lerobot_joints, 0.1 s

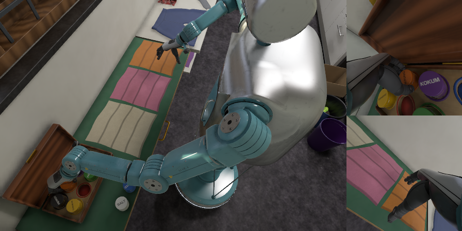R joints 42 76 -70 126 25 -53 70, 400 -321 903, 0 0 -100, 100 0 0, 96, tips 15 -12 123, 21 106 124, 4 106 125. L joints 40 19 -10 55 -5 -63 49, 601 422 828, 0 0 -100, -71 -71 0, 41, tips 15 -18 124, 21 -74 125, 4 -73 125. Torso joints 371. Base. Camera 162 506 1696, 12 -52 -85, -96 -29 4
{"right_j1.pos": 41.6, "right_j2.pos": 76.0, "right_j3.pos": -69.8, "right_j4.pos": 125.9, "right_j5.pos": 24.6, "right_j6.pos": -53.5, "right_j7.pos": 69.6, "right_grip.pos": 100, "right_thumb_x.pos": 15.0, "right_thumb_y.pos": -12.0, "right_thumb_z.pos": 123.1, "right_index_x.pos": 21.2, "right_index_y.pos": 105.6, "right_index_z.pos": 124.3, "right_middle_x.pos": 4.0, "right_middle_y.pos": 106.3, "right_middle_z.pos": 125.3, "left_j1.pos": 40.2, "left_j2.pos": 19.1, "left_j3.pos": -10.3, "left_j4.pos": 54.8, "left_j5.pos": -5.5, "left_j6.pos": -62.7, "left_j7.pos": 49.0, "left_grip.pos": 42, "left_thumb_x.pos": 14.6, "left_thumb_y.pos": -18.2, "left_thumb_z.pos": 124.3, "left_index_x.pos": 20.9, "left_index_y.pos": -74.5, "left_index_z.pos": 125.2, "left_middle_x.pos": 3.8, "left_middle_y.pos": -73.1, "left_middle_z.pos": 124.9, "t1.pos": 370.7, "forward.pos": 0.0, "left.pos": 0.0, "turn_left.pos": 0.0}

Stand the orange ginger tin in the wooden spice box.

{"right_j1.pos": 41.6, "right_j2.pos": 76.0, "right_j3.pos": -69.8, "right_j4.pos": 125.9, "right_j5.pos": 24.6, "right_j6.pos": -53.5, "right_j7.pos": 69.6, "right_grip.pos": 100, "right_thumb_x.pos": 15.0, "right_thumb_y.pos": -12.0, "right_thumb_z.pos": 123.1, "right_index_x.pos": 21.2, "right_index_y.pos": 105.6, "right_index_z.pos": 124.3, "right_middle_x.pos": 4.0, "right_middle_y.pos": 106.3, "right_middle_z.pos": 125.3, "left_j1.pos": 40.2, "left_j2.pos": 19.1, "left_j3.pos": -10.3, "left_j4.pos": 54.8, "left_j5.pos": -5.5, "left_j6.pos": -62.7, "left_j7.pos": 49.0, "left_grip.pos": 42, "left_thumb_x.pos": 14.3, "left_thumb_y.pos": -17.6, "left_thumb_z.pos": 124.3, "left_index_x.pos": 21.0, "left_index_y.pos": -75.5, "left_index_z.pos": 125.2, "left_middle_x.pos": 4.2, "left_middle_y.pos": -73.7, "left_middle_z.pos": 125.0, "t1.pos": 370.7, "forward.pos": -0.2, "left.pos": -0.1, "turn_left.pos": 0.0}
